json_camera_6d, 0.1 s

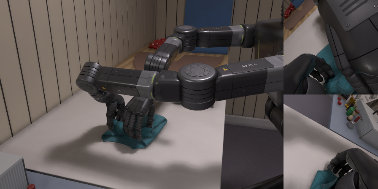R 6 121 854, 1 93 37, -56 31 -77, 48, tips 15 16 124, 21 78 125, 4 78 125, -12 78 122, -27 80 109. L -90 98 920, 0 93 37, -41 34 -85, 47, tips 15 -15 124, 21 -77 125, 4 -78 125, -13 -79 122, -28 -80 109. Base. Camera 479, -1 -93 -38
{"right": {"position": [0.006, 0.121, 0.854], "rotation": [0.830, 0.202, -0.519, -0.557, 0.313, -0.769], "gripper": 0.048, "thumb": [0.015, 0.016, 0.124], "index": [0.021, 0.078, 0.125], "middle": [0.004, 0.078, 0.125], "ring": [-0.012, 0.078, 0.122], "little": [-0.027, 0.080, 0.109]}, "left": {"position": [-0.090, 0.098, 0.920], "rotation": [0.913, 0.150, -0.378, -0.407, 0.341, -0.848], "gripper": 0.047, "thumb": [0.015, -0.015, 0.124], "index": [0.021, -0.077, 0.125], "middle": [0.004, -0.078, 0.125], "ring": [-0.013, -0.079, 0.122], "little": [-0.028, -0.080, 0.109]}, "base": [0.000, 0.000, 0.000]}

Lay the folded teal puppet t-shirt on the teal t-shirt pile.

{"right": {"position": [0.004, 0.117, 0.853], "rotation": [0.830, 0.198, -0.521, -0.557, 0.282, -0.781], "gripper": 0.048, "thumb": [0.015, 0.016, 0.124], "index": [0.021, 0.078, 0.125], "middle": [0.004, 0.079, 0.126], "ring": [-0.012, 0.078, 0.122], "little": [-0.027, 0.080, 0.109]}, "left": {"position": [-0.089, 0.094, 0.917], "rotation": [0.913, 0.152, -0.378, -0.407, 0.309, -0.859], "gripper": 0.047, "thumb": [0.016, -0.015, 0.125], "index": [0.021, -0.077, 0.125], "middle": [0.004, -0.078, 0.125], "ring": [-0.013, -0.079, 0.122], "little": [-0.028, -0.080, 0.109]}, "base": [0.000, 0.000, 0.000]}
